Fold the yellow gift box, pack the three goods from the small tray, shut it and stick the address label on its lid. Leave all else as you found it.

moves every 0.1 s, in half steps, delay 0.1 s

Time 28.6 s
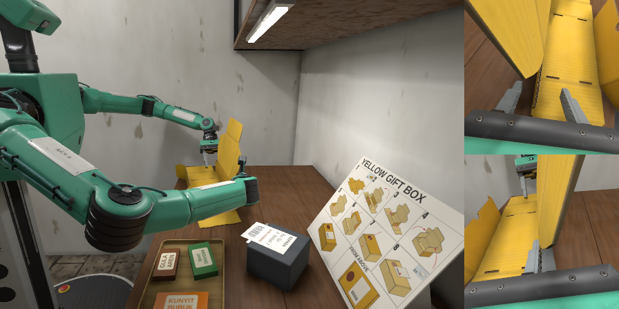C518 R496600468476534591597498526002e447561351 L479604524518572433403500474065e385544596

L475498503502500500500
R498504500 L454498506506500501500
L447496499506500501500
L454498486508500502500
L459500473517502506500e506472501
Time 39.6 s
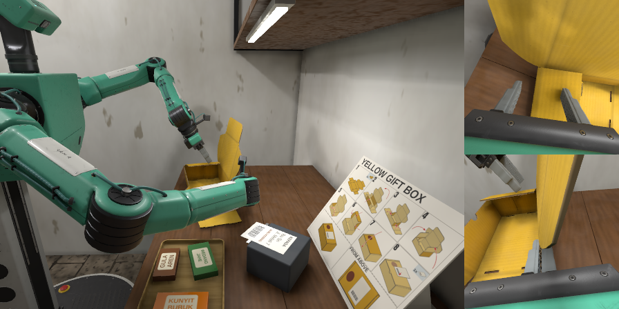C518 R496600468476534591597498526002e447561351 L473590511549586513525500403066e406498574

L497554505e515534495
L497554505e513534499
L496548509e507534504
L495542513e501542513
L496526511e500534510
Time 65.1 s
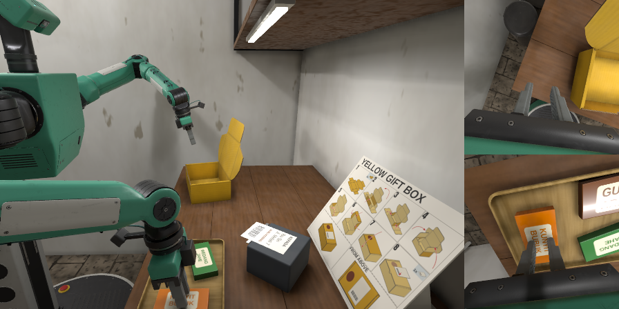C518 R475607349518598500498500600020e392527297 L454579536526596506525500403030e379494595

R497484503500500500540
R500472502500500500540
R498470500500500500523
R498480500
hold
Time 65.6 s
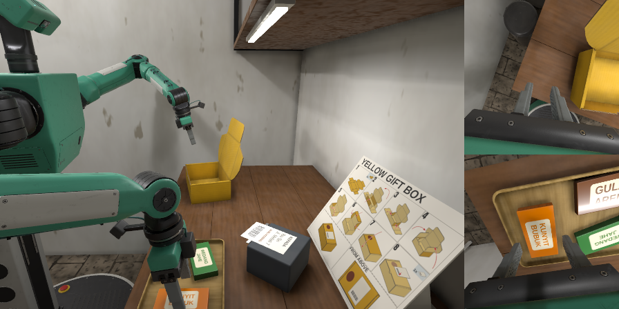C518 R475603349517598500498500600068e391527296 L454579536526596507525500403030e378494595

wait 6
R498498500
hold
hold
hold
R498510502
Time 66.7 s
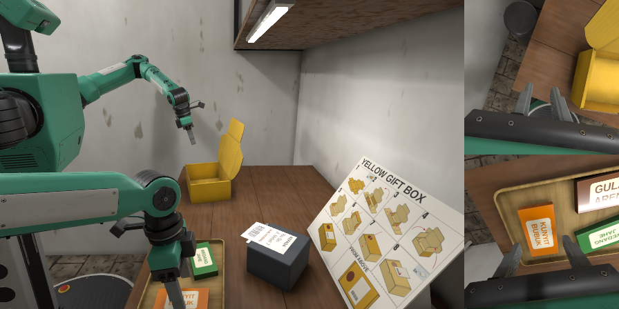C518 R475603349517598500498500600068e391527296 L454579536526596507525500403030e379494595

R497524503
R497530503
R498532502
R498526502
R498518502
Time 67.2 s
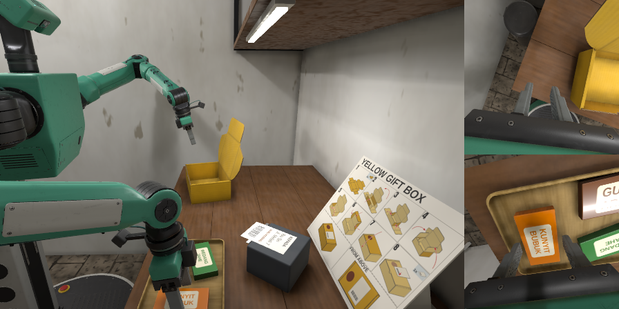C518 R475609350517598500498500600068e393527297 L454579536526596507525500403030e379494595

hold
R498500500
hold
hold
R498498502500500500480
hold
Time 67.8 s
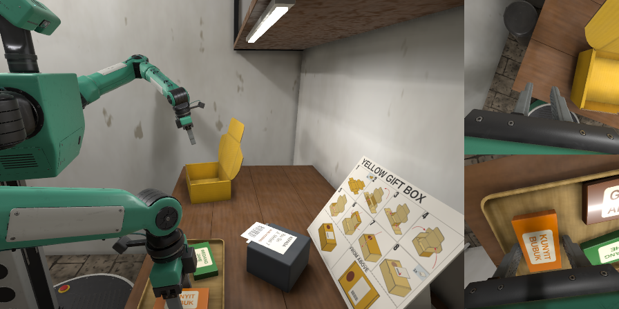C518 R475612350517598500498500600068e394528297 L454579536526596507525500403030e379494595

hold
hold
R498486502
R498466502
R500442508
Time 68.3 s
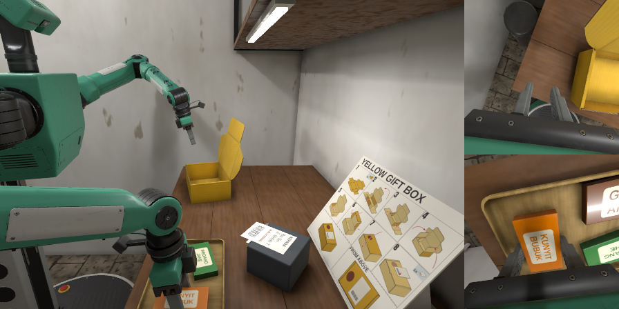C518 R475611350517598500498500600057e393527297 L454579536526596507525500403030e379494595

R499422524
R502428558500496500500
R507452600500494500500e568484525 Le502500498
R511472629500492500500e599476542
R511478637498492500500e610474552
